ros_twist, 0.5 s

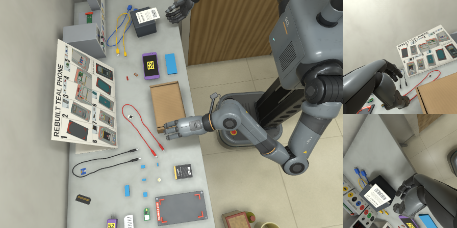R 570 -365 941, 93 35 -9, -5 -12 -99, 19, tips 16 29 124, 25 65 124, 6 65 124, -14 65 121. L 576 269 1004, 47 -14 -87, -87 -26 -42, 52, tips 17 -12 123, 27 -81 125, 6 -81 124, -16 -81 121. Base. Camera 574 501 1792, 2 -34 -94, -100 6 -4

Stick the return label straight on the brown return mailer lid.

right_twist: {linear: {x: 0.004, y: -0.044, z: -0.007}, angular: {x: 0.16, y: 0.03, z: -0.17}}
right_gripper: {position: 0.019}
right_thumb: {thumb_x: 0.000, thumb_y: 0.000, thumb_z: 0.000}
right_index: {index_x: 0.000, index_y: 0.000, index_z: 0.000}
right_middle: {middle_x: 0.000, middle_y: 0.000, middle_z: 0.000}
right_ring: {ring_x: 0.000, ring_y: 0.000, ring_z: 0.000}
left_twist: {linear: {x: 0.000, y: 0.000, z: 0.000}, angular: {x: 0.00, y: 0.00, z: 0.00}}
left_gripper: {position: 0.052}
left_thumb: {thumb_x: 0.000, thumb_y: 0.000, thumb_z: 0.000}
left_index: {index_x: 0.000, index_y: 0.000, index_z: 0.000}
left_middle: {middle_x: 0.000, middle_y: 0.000, middle_z: 0.000}
left_ring: {ring_x: 0.000, ring_y: 0.000, ring_z: 0.000}
cmd_vel: {linear: {x: 0.000, y: 0.000}, angular: {z: 0.000}}
